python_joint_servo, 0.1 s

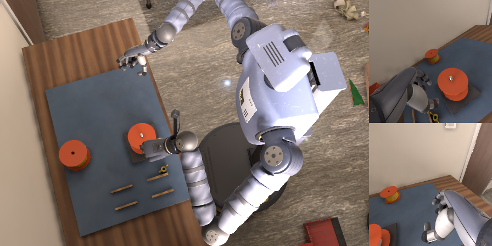R joints 34 76 -43 130 40 -52 102, 505 -253 1001, 28 55 -79, 89 -46 0, 32, tips 16 15 108, 16 79 109, 6 44 74, -10 41 66, -22 39 59. L joints 49 33 -62 130 25 -93 80, 463 49 966, 7 -23 -97, -100 -3 -7, 24, tips 15 -19 124, 15 -73 125, 6 -43 75, -10 -40 66, -21 -39 60. Torso joints 714. Base. Camera 430 505 2355, -7 -36 -93, -99 16 1
right.servo_j([0.589, 1.332, -0.756, 2.274, 0.690, -0.910, 1.785])
right.gripper.move(0.032)
right.move_thumb(0.016, 0.015, 0.108)
right.move_index(0.016, 0.079, 0.109)
right.move_middle(0.006, 0.044, 0.074)
right.move_ring(-0.010, 0.041, 0.066)
right.move_little(-0.022, 0.039, 0.059)
left.servo_j([0.857, 0.581, -1.082, 2.270, 0.443, -1.626, 1.396])
left.gripper.move(0.024)
left.move_thumb(0.015, -0.019, 0.124)
left.move_index(0.015, -0.073, 0.125)
left.move_middle(0.006, -0.043, 0.075)
left.move_ring(-0.010, -0.040, 0.066)
left.move_little(-0.021, -0.039, 0.060)
torso.move(0.714)
base.move(0.000, 0.000, 0.000)

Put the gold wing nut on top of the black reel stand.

right.servo_j([0.589, 1.332, -0.756, 2.274, 0.689, -0.912, 1.786])
right.move_thumb(0.016, 0.014, 0.107)
right.move_index(0.015, 0.080, 0.108)
left.servo_j([0.839, 0.665, -1.106, 2.284, 0.481, -1.524, 1.265])
left.gripper.move(0.018)
left.move_thumb(0.016, -0.025, 0.123)
left.move_index(0.016, -0.066, 0.124)
left.move_middle(0.006, -0.043, 0.073)
left.move_ring(-0.010, -0.040, 0.064)
left.move_little(-0.021, -0.039, 0.059)
